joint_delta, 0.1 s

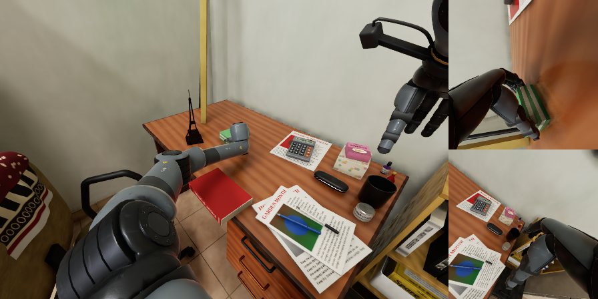R joints 111 36 -61 78 -103 97 -116, 526 90 375, 0 0 -100, 100 0 0, 96, tips 17 -13 122, 29 106 124, 6 107 125, -18 107 121. L joints 37 60 -42 54 14 -38 11, 681 672 37, 4 79 -62, -100 4 0, 88, tips 15 13 122, 28 -91 125, 6 -92 125, -16 -81 121. Torso joints 510. Camera 106 68 542, 52 63 -58, 77 -63 0

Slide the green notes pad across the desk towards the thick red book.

L449537503636474423563485t504458504i498526498m500518498r500500500
